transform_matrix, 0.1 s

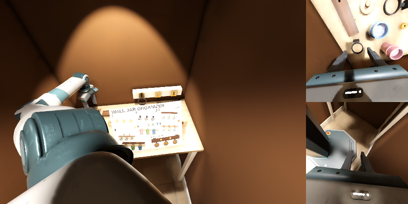R 187 -175 702, 18 56 -81, 98 -17 10, 30. L 207 858 910, -4 5 -100, -77 -63 0, 82. Base. Head 48 46. Camera 104 63 1651, 46 52 -72, 75 -66 0
right matrix: 0.082 0.981 0.178 0.187 0.809 -0.170 0.563 -0.175 0.582 0.097 -0.807 0.702; gripper: 0.030
left matrix: 0.633 -0.773 -0.042 0.207 -0.771 -0.634 0.053 0.858 -0.068 -0.001 -0.998 0.910; gripper: 0.082
base: 0.000 0.000 0.000
head: 0.844 0.802

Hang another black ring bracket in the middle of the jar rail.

right matrix: 0.082 0.981 0.179 0.188 0.808 -0.170 0.563 -0.175 0.583 0.098 -0.807 0.701
left matrix: 0.619 -0.784 -0.048 0.200 -0.782 -0.621 0.059 0.866 -0.076 0.001 -0.997 0.906
